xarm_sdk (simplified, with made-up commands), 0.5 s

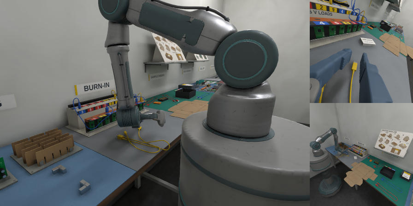R 501 -171 864, 44 -81 -39, -86 -50 8, 27. Base. Camera -19 468 1177, 54 -80 -27, -83 -56 0
arm.set_servo_cartesian([500.7, -170.9, 863.7, 168.9, -66.8, -49.5])
arm.set_gripper_position(255)
base.move(0.0, 0.0, 0.0)

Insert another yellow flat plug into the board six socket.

arm.set_servo_cartesian([501.7, -174.6, 834.1, 166.8, -65.9, -48.0])
base.move(0.0, 0.1, 0.0)
